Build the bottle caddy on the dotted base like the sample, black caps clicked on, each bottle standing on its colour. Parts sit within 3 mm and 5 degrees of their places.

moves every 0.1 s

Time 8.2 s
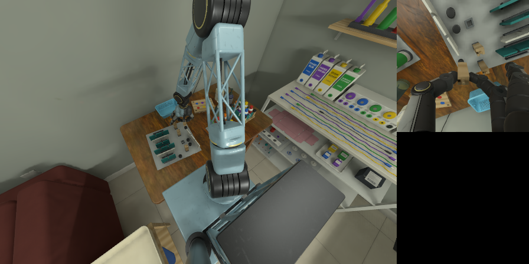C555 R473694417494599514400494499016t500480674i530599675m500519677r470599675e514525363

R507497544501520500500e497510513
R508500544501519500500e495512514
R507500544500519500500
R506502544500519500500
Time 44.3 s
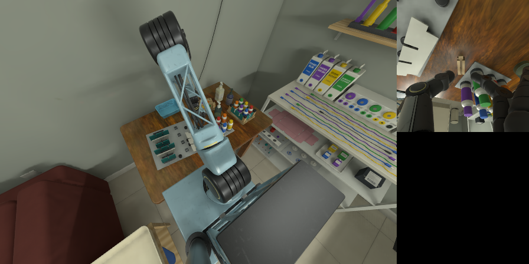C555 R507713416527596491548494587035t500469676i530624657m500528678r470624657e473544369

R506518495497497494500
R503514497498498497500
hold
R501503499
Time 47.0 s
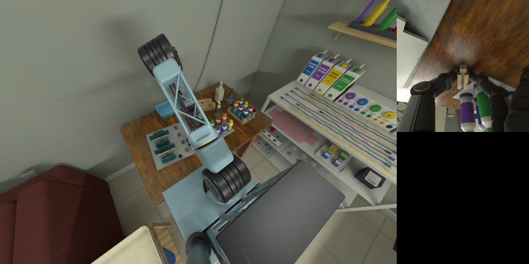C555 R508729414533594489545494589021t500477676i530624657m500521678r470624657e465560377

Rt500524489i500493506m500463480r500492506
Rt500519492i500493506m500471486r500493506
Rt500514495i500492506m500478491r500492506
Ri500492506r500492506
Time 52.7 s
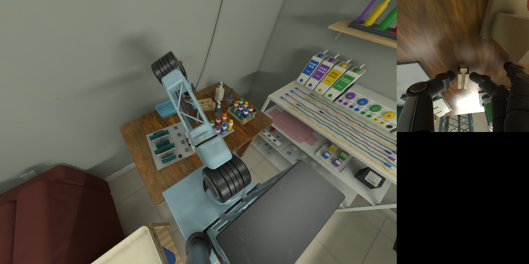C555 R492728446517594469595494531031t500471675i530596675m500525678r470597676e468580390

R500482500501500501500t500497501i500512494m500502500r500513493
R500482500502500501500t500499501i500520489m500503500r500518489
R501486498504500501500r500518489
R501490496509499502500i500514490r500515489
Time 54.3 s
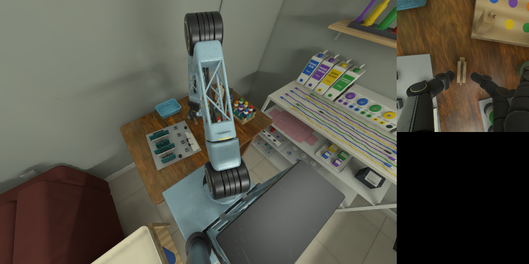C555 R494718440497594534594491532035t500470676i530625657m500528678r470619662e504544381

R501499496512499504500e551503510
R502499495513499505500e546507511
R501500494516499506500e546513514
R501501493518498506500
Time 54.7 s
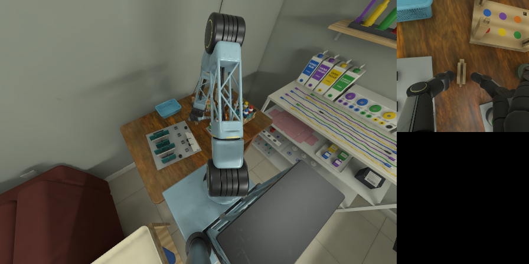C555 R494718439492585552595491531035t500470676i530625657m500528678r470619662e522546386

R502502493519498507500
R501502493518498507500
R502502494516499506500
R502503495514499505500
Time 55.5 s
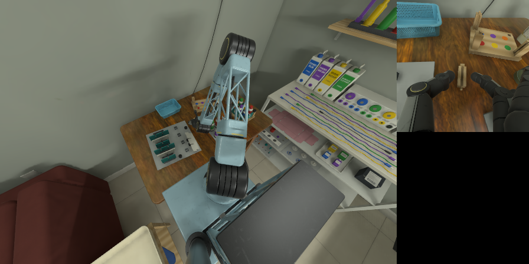C555 R495719436481562576595491531035t500470676i530625657m500528678r470619662e540565397

R501502499502500501500
hold
hold
R500508501
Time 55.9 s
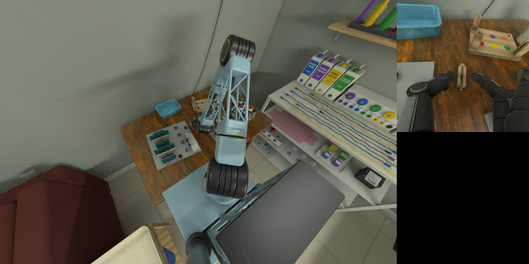C555 R495719436480561577595491531035t500470676i530625657m500528678r470619662e540566398

R500516501
R500522501
R500521500
R500518499
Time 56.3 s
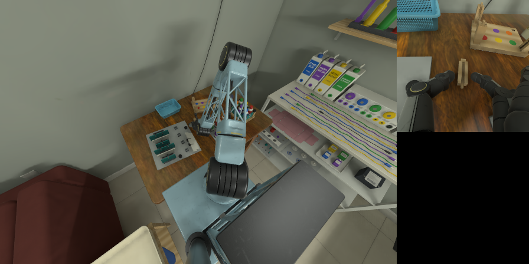C555 R495727436480561577595491531035t500470676i530625657m500528678r470619662e541574402

R500513500
R501507500
hold
hold
hold
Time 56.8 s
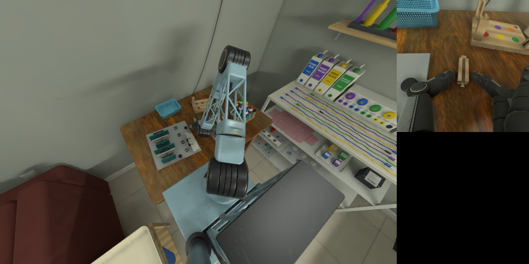C555 R495730436480561577595491531035t500470676i530625657m500528678r470619662e541578403

hold
Rt500502500m500498500
Rt500506500m500495500
hold
Rt500506500m500495500
Rt500505500m500495500
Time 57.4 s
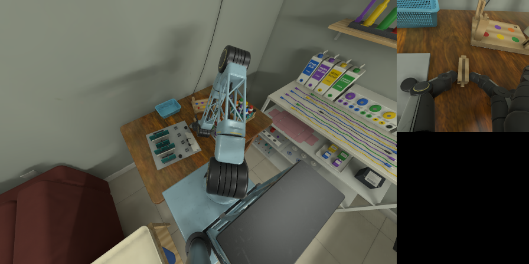C555 R495730436480561577595491531023t500476676i530625657m500523678r470619662e541578403

Rt500504500m500495500
Rt500514495i500498502m500480492r500504497
Rt500526488i500494505m500462480r500501500
Rt500530485i500492507m500457475r500496503
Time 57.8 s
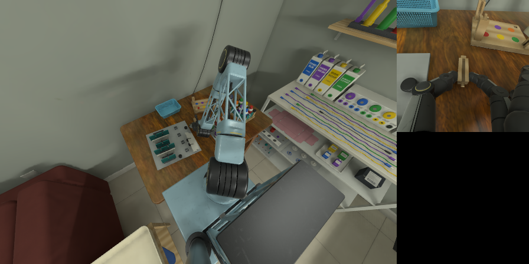C555 R495730436480561577595491531017t500479675i530621660m500520677r470620661e541578403

Rt500525488i500492506m500462480r500491507
Rt500524489i500492506m500464481r500492506
Rt500523489i500492506r500495503
Ri500492505r500497502
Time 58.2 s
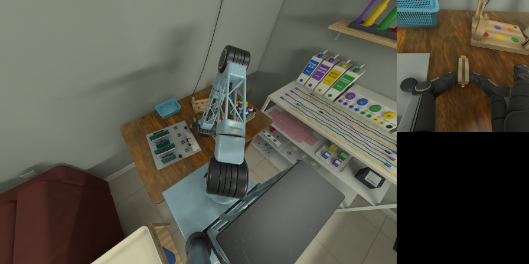C555 R496730436481561577595491531017t500480675i530611668m500520677r470609669e540578403

Ri500492505
R499495500i500494504
R499486500i500493504m500463481
R499472503498499501500e516470484
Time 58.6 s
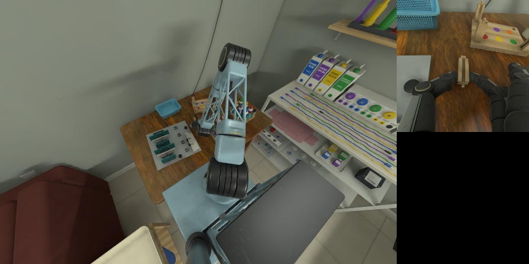C555 R495726436481561577595491531017t500480675i530602673m500520677r470606671e540575402

R500458507496497500500i500498501r500501499e536457472
R500452514494494498500i500498501e547449463
R500454521491491497500e540447459
R499461526489488496500e519448460
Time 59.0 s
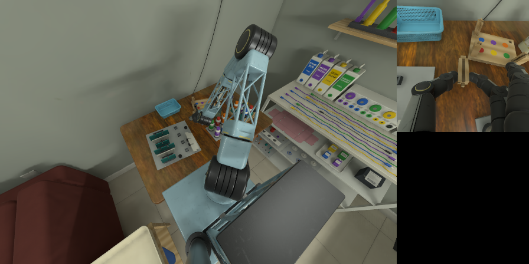C555 R495709442477569569591491540017t500480675i530600675m500520677r470603674e554557389

R501468528488487495500e502454466
R502476528488487494500
R502481528488487493500
R503485528488487493500
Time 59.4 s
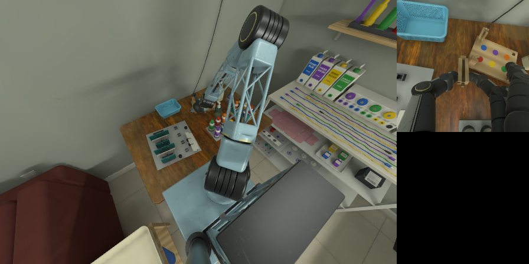C555 R495700453472581552582491557017t500480675i530599675m500520677r470602674e552542379

R504486528488487492500
R505488528488487491500
R505490528489486490500
R505493527490486490500
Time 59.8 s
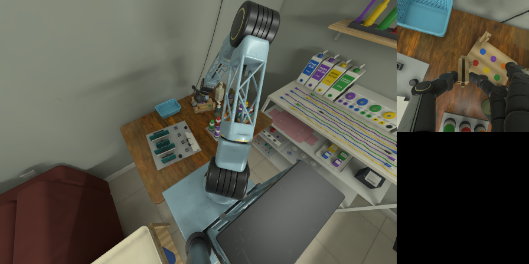C555 R498696464475591533568492573017t500480675i530599675m500520677r470602674e544539378

R506494526490487490500
R507495526490487489500
R507496527491487488500
R508498527492486487500
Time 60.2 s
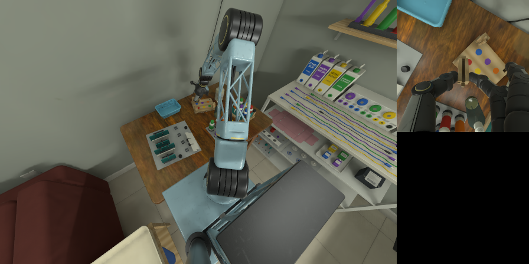C555 R501694474484597517553494585017t500480675i530599675m500520677r470602674e534543383

R508499527492486486500
R509501526493486486500
R509502525494486486500
R510502525495486486500
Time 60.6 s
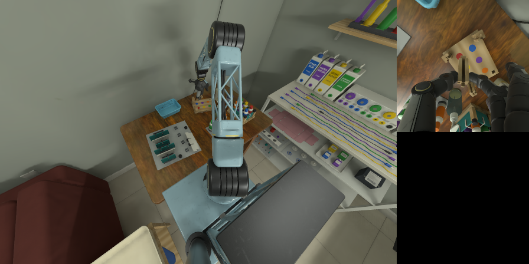C555 R505694484500600506534495594017t500480675i530599675m500520677r470602674e525553390

R511503525495486485500
R511505524496486485500
R512506523497486485500
R513506522498486485500e481527513
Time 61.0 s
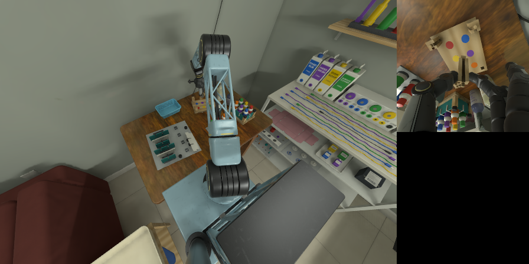C555 R510696494520598502514495599017t500480675i530599675m500520677r470602674e516564397

R513507522498486485500
R514510522499486485500
R515511521500486485500
R515512520501486485500
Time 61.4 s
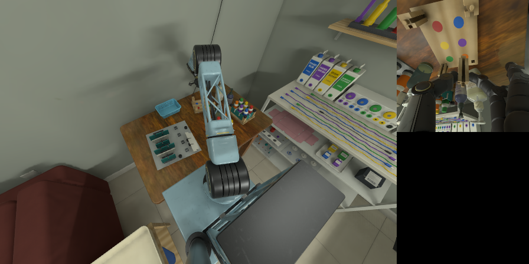C555 R516699503538592506494497600017t500480675i530599675m500520677r470602674e509574401

R517512519502486485500
R516515518502487486500
R516516515502488487500
R514517513503489489500
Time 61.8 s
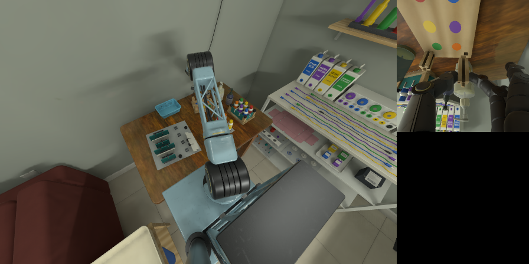C555 R523705510553584515476498597017t500480675i530599675m500520677r470602674e502583403

R513518510503491491500
R509517507502494494500
R505516504501497497500
R503511502501498498500
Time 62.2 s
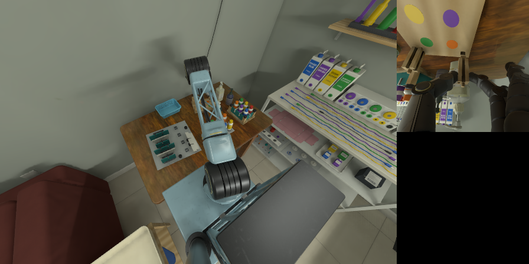C555 R526711513558579521469498595017t500480675i530599675m500520677r470602674e499589404

hold
hold
hold
hold
R500501500
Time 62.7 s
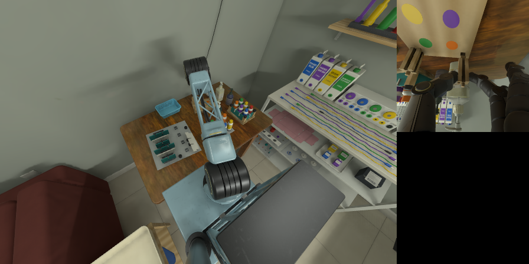C555 R527712513558579522468498595017t500480675i530599675m500520677r470602674e498590405

R499502499501501500500
R498504499
R498505499
R500506500
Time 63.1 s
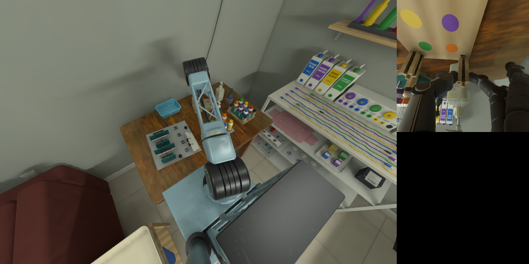C555 R526714512558578522469497595017t500480675i530599675m500520677r470602674e497591405

R501505500
R500505500
R500505499
R500506499
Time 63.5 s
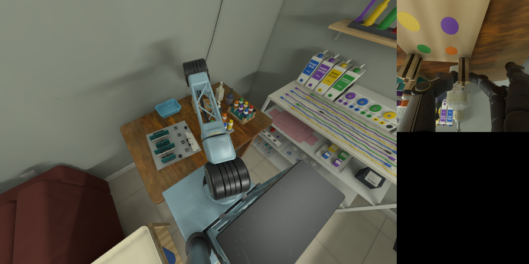C555 R526716512558578522469497595017t500480675i530599675m500520677r470602674e497592405

R500506500
R500504500
R500502500
hold
hold
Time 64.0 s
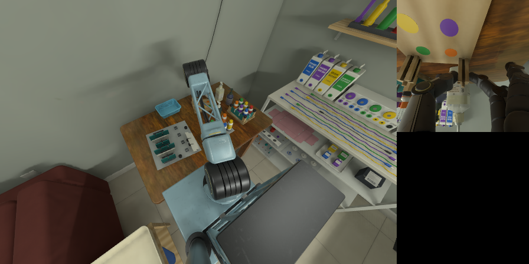C555 R526717513558578522469497595017t500480675i530599675m500520677r470602674e497594406

Rt500512496m500480492r500503498
Rt500500501m500499500r500501500
Rt500499500m500501500
hold
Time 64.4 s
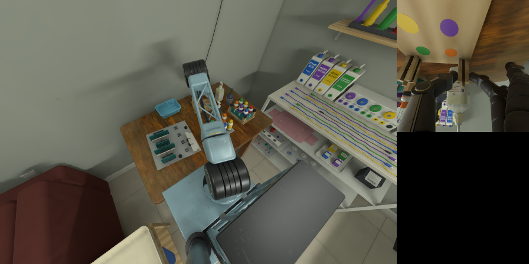C555 R526717513558578522469497595021t500478676i530599675m500522678r470602674e497594405

Rt500500499r500501500
Rt500499500i500502499m500500499
Rt500496500i500505497m500503500r500503498
Rt500495500r500503498
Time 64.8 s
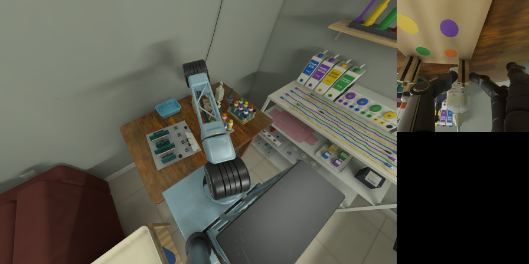C555 R526717512558578522469497595025t500475676i530602673m500524678r470603674e497594405

hold
Rt500498500i500511493r500512492
R500495500i500515490r500510493
R500485500i500515489r500514489
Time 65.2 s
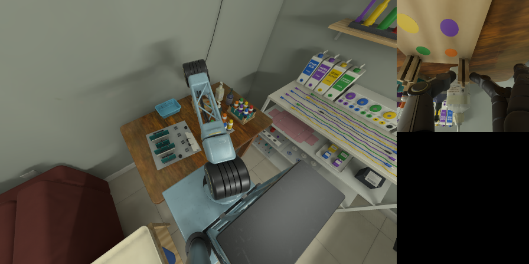C555 R526716512558578522469497595029t500473676i530615665m500525678r470611668e497593405

R500477499t500499500i500511492r500508494
R500475499i500507494r500511491e504482496
R496478493t500503500i500504496m500497500r500508493e501478493
R489482482499500502500t500504500m500496500e498471490
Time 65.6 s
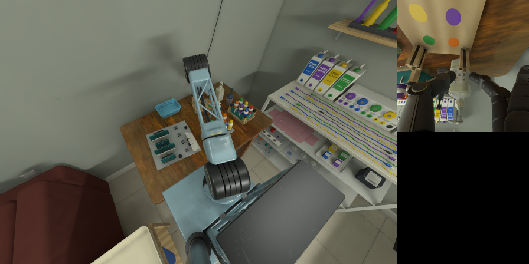C555 R525707510558578522469497595027t500473676i530621660m500524678r470621660e497586403

R479485469499499504500t500504500m500496500e495462485
R473487458499499506500t500504500m500496500e493456480
R470491452498499507500t500504500m500496500
R469492450498498507500t500501500m500499500
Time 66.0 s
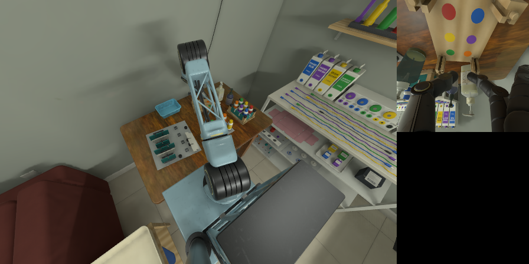C555 R514703494551583522467495594018t500478676i530620661m500519678r470621660e494569396

R468495449498498507500t500509497i500503497m500486495r500502498
R469496449498499507500t500501500i500505495m500499500r500504497
R468497449497499507500t500503499i500505496m500495499
R468497449497498507500t500513495i500502498m500482492r500500499e498470479
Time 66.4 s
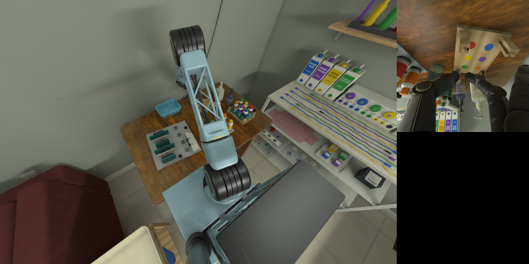C555 R501701474542588522464494593008t500482674i530620661m500513676r470623658e490555386

R468498449497498507500t500499501i500505495m500500501r500502498e499472479
R468498449497499507500m500509503e498475479
R468499449497499507500i500503497m500511504e497478479
R468499449497498507500e497479479
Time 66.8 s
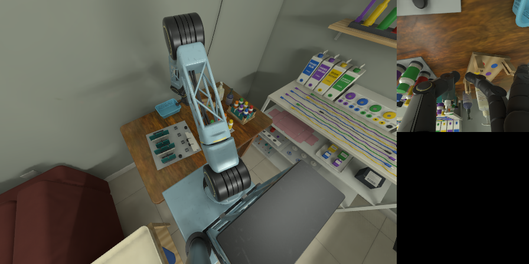C555 R489701453533592520463493592011t500481675i530618663m500516677r470625656e489544377

R469500450497498507500i500506495e497480480
R468500450498498507500e497482481
R468501450497499507500i500508493e496483481
R468501449497499507500i500503497e495485482
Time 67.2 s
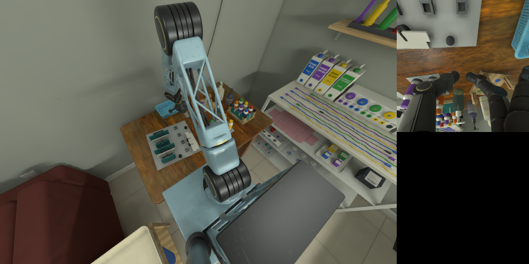C555 R476701433524595519461492592013t500481675i530625657m500517678r470625656e486536368

R469502450497498507500e495486482
R468502450497498507500e495488483
R468502450497498507500e494489483
R468503449497498507500e493490483
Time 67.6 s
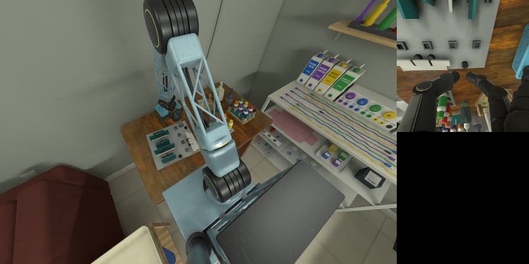C555 R463702412515598516459491591013t500481675i530624657m500517678r470625656e483531360

R469504449497498507500e492492484
R469505450497498507500e490494485
R468505450497498507500e488495485
R468506450497498507500e486496484
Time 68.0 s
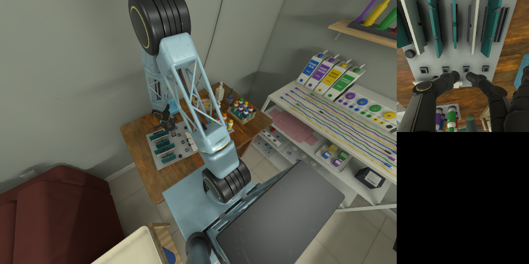C555 R450704392505599514457490590013t500481675i530625657m500517678r470625656e478528353

R470507452497498506500e485498485
R472508456498498506500e484500486
R476509462498499505500e483502488
R481509469498499504500e483504490
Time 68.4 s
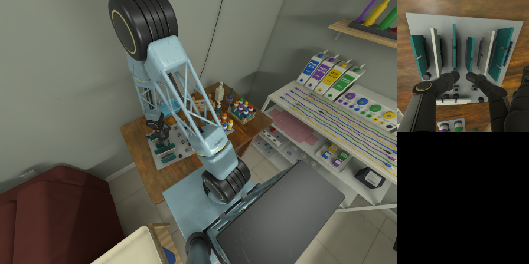C555 R439707375498599511456489589013t500481675i530625657m500517678r470625656e470528346

R487509478498499503500
R492509487
R496507493499500502500
R498504497
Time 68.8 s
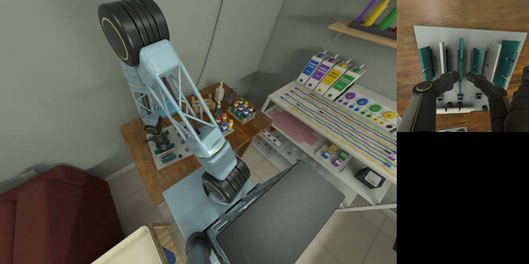C555 R436710369495599510455489589013t500481675i530625657m500517678r470625656e465530344

hold
hold
hold
R500505499
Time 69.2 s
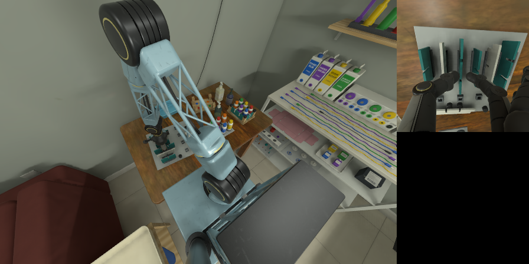C555 R436710369495599510456489589013t500481675i530625657m500517678r470625656e465530344

R500511498
R500516498
R500516500
R500512500
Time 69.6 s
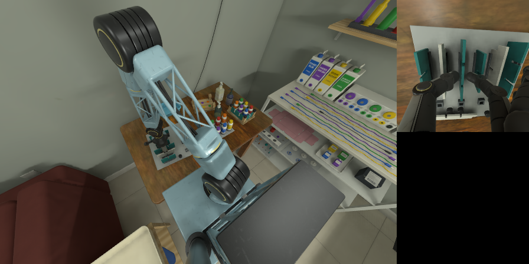C555 R436716369495599509456489589013t500481675i530625657m500517678r470625656e459534344

R500508501
R500504500
hold
hold
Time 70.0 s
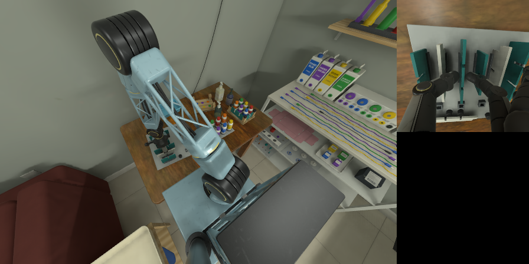C555 R436718369495599509456489589013t500481675i530625657m500517678r470625656e457536345

Rt500501500m500499500
Rt500504500m500496500
hold
Rt500504500m500496500
Rt500504500m500496500
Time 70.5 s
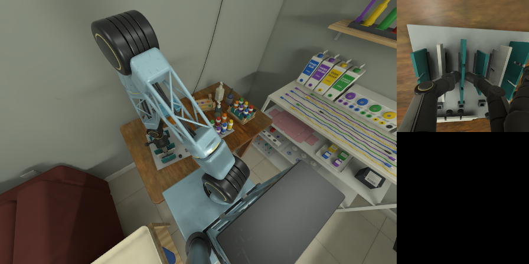C555 R436718369495599509456489589006t500484675i530625657m500513678r470625656e457536344

Rt500504500m500496500
Rt500499500m500499500
Rt500512494i500496503m500480490r500496504
Rt500525486i500493506m500461475r500493506
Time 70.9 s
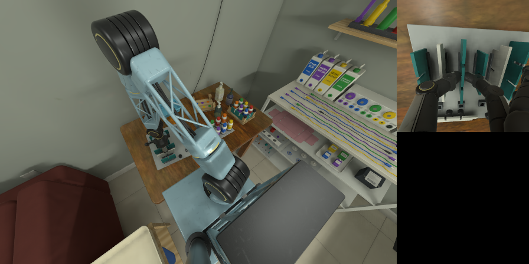C555 R436718369495599509456489589000t500486675i530622659m500510677r470623658e457536344

Rt500534479i500492506m500451463r500493506
Ri500492506m500453465r500492506
Ri500492506r500492506
Ri500492505m500452465r500492506
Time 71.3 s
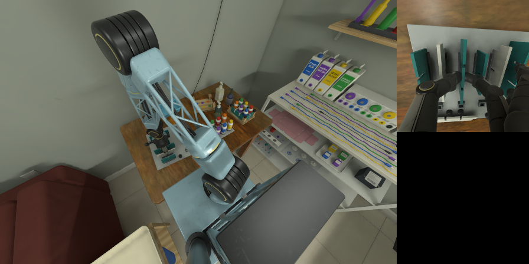C555 R436718369495599509456489589000t500488674i530612666m500510677r470613666e457536344

Ri500492505r500492505
Ri500492505r500492505
Ri500492505r500492505
R500494500i500492505r500492505
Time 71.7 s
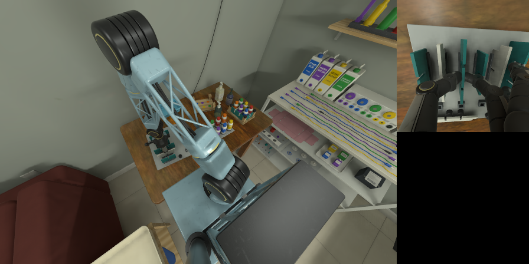C555 R436718369495599509456489589000t500488674i530603672m500510677r470604672e457536344

R500484500i500491504r500494503
R502472504
R507461512501500500500
R514458524502501501500i500499501r500497501
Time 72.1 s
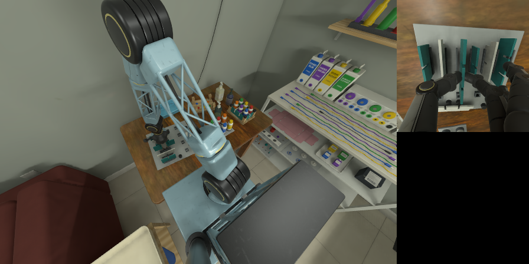C555 R437706372495599511456488589000t500488674i530595676m500510677r470599675e467528344

R520463534502502501500
R524471542502502501500r500496501
R526478548502502501500
R528482550503503502500
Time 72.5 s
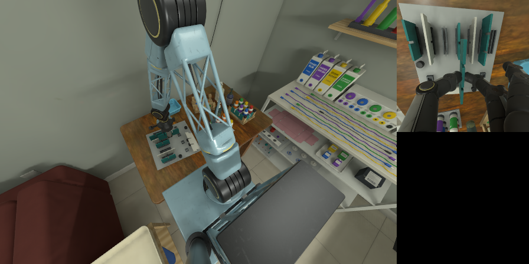C555 R447694389493599514458484590000t500488674i530595676m500510677r470594676e486521348

R529485551504503502500
R529488552504502502500
R528490553504502502500
R529493553504503502500
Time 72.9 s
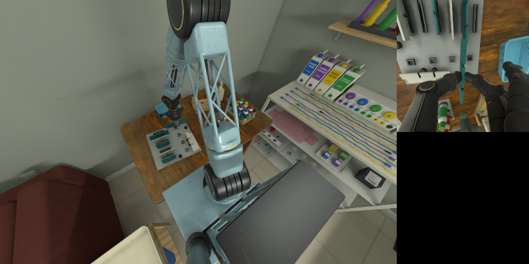C555 R458689410491598519462479590000t500488674i530595676m500510677r470594676e500521354

R529494552504503501500
R529495552504503501500
R529496552504503502500
R530498553504503502500
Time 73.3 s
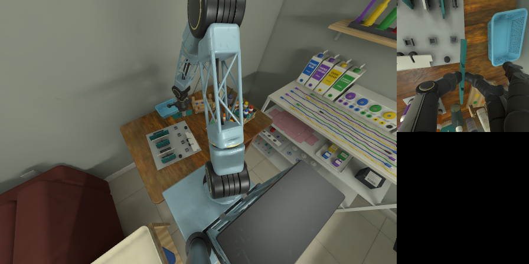C555 R470688432490596524466474590000t500488674i530595676m500510677r470594676e511524361

R530498553504502502500
R529499553504502501500
R530500552505503501500
R528501552505503501500
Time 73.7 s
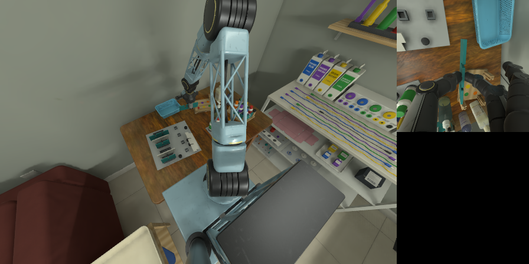C555 R482688453489595530470468590000t500488674i530595676m500510677r470594676e521529369

R528502552505502502500
R529503552504502502500
R530504553504503502500
R529505553505503501500e523524521
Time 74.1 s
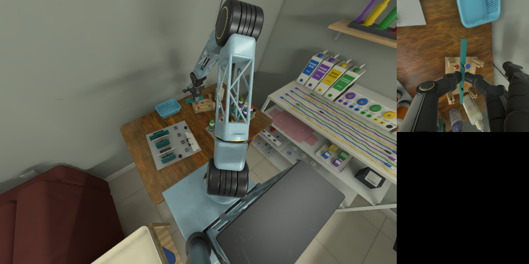C555 R493689475488593535474463589000t500488674i530595677m500510677r470594676e531537378

R529507552505503501500
R529508550505503501500
R526509547504502501500
R521510540504502501500
